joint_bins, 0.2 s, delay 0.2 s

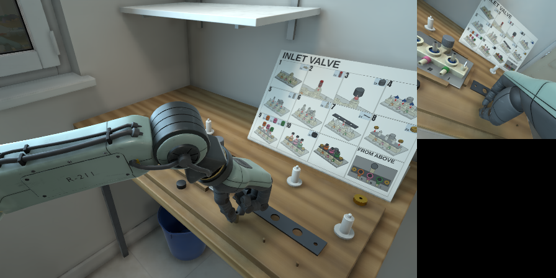R joints 84 -5 103 14 -64 -23, 189 -441 50, 0 0 -100, 45 -89 0, 0, tips 19 44 149, 22 69 150, 8 53 86, -13 48 77. Torso joints 784. Base. Camera -176 -351 448, 85 -8 -52, -11 -99 -2

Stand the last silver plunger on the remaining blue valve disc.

128 128 134 127 122 130 0 128 128 128 128 128 128 128 128 127 128 128 127 128 128 128 128
